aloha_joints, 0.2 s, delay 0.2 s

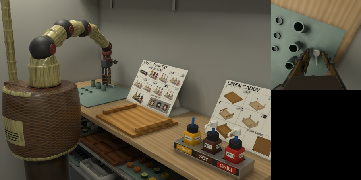R joints -17 69 13 37 0 61 -78, 816 247 49, -1 0 -100, 100 10 -1, 46. Torso joints 345. Base. Camera -984 -1299 664, 78 56 -28, 58 -82 0
[-0.303, 1.202, 0.233, 0.637, 0.002, 1.073, -1.367, 0.35, 0.345, 0.000, 0.000, 0.000]

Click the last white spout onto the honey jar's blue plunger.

[-0.303, 1.228, 0.232, 0.624, 0.002, 1.057, -1.367, 0.35, 0.345, 0.000, 0.000, 0.000]
